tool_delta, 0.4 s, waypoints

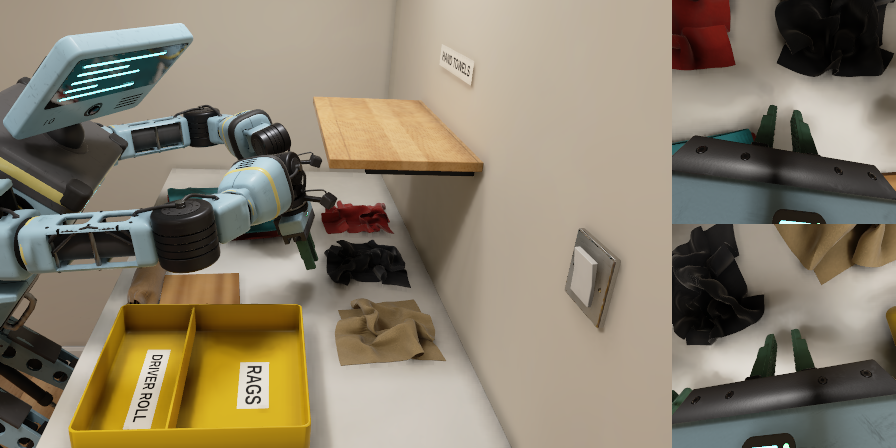R -21 587 1154, 33 94 3, -12 7 -99, 22. L -59 587 1357, 33 94 3, -12 7 -99, 21. Base. Camera 661, 2 40 92, 100 -5 0

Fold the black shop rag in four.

R541472534503508474500 L545488536503509474500 B500500500
